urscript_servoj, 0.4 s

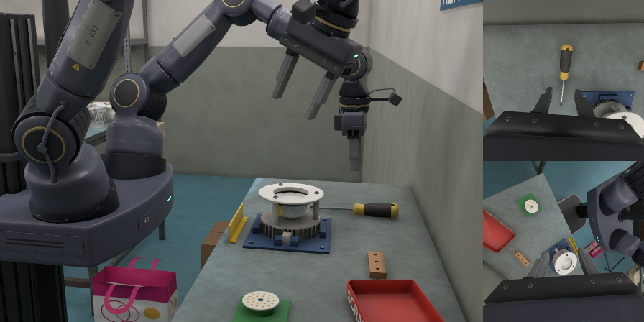R joints -13 35 -10 60 -2 109 120, 479 -190 309, -39 17 -90, -83 36 43, 56. L joints -9 47 -4 72 -20 61 9, 592 173 124, 5 -1 -100, -11 -99 0, 44. Torso joints 505. Base. Camera 543 -1013 415, -17 95 -24, 98 18 0
servoj([-0.2197, 0.6187, -0.1784, 1.0386, -0.0297, 1.9004, 2.0975]) # right
rq_move(124) # right
servoj([-0.1506, 0.8202, -0.0695, 1.2642, -0.3414, 1.0602, 0.1490]) # left
rq_move(154) # left
set_torso([0.505])
set_base([0.000, 0.000, 0.0000])

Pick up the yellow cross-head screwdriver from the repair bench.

servoj([-0.2664, 0.6091, -0.2431, 1.0485, 0.3265, 1.7530, 2.7558]) # right
servoj([-0.1401, 0.8519, -0.0752, 1.2815, -0.3460, 1.0058, 0.1549]) # left
set_base([0.000, 0.000, 0.0001])
